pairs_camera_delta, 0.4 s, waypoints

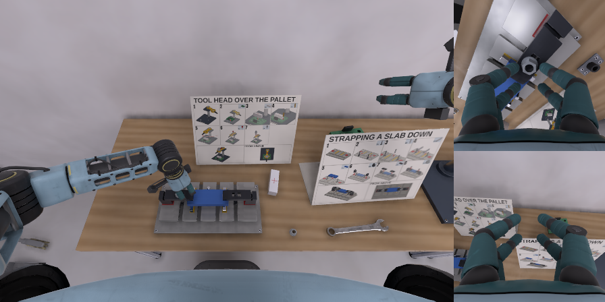R 389 -144 471, -7 -29 95, 100 -7 5, 24, tips 19 -20 131, 19 20 131, -19 20 131, -19 -20 131. L -155 137 711, 2 56 83, -59 -66 46, 29, tips 19 22 131, 19 -23 131, -19 -22 131, -19 22 131. Base. Head 0 57. Camera 1588, 0 -54 -84

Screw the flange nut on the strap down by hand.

R: position x=+0 y=+0 z=+0 rotation rx=+0.1 ry=+0.1 rz=+0.0 grip=-1 index index_x=+0 index_y=+0 index_z=+0 middle middle_x=+0 middle_y=+0 middle_z=+0 ring ring_x=+0 ring_y=-1 ring_z=+0 | L: position x=-19 y=-6 z=+4 rotation rx=-0.2 ry=-32.3 rz=-50.1 grip=+1 thumb thumb_x=+0 thumb_y=+0 thumb_z=+0 index index_x=+0 index_y=+0 index_z=-1 middle middle_x=+0 middle_y=+0 middle_z=+0 ring ring_x=+0 ring_y=+0 ring_z=+0 | base forward=+0 left=+0 turn_left=+0.0
